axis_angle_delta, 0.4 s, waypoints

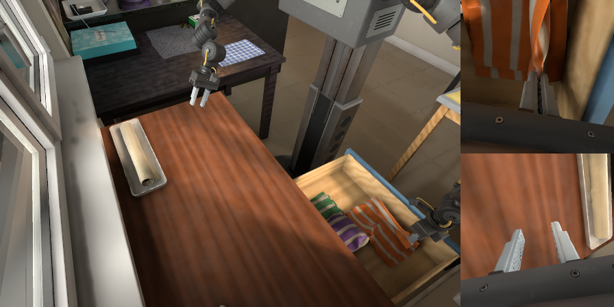R 475 -202 941, 51 15 -85, 86 -3 51, 39. L 53 612 725, 4 -1 -100, -98 20 -4, 2. Camera 783 602 1606, -32 -57 -76, -86 51 -1

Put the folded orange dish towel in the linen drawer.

right position: 0.0 0.0 0.0; rotation: 0.16 -0.61 0.77 0.7
left position: -1.3 1.2 -1.0; rotation: 0.07 0.26 0.96 7.1; gripper: 0.0
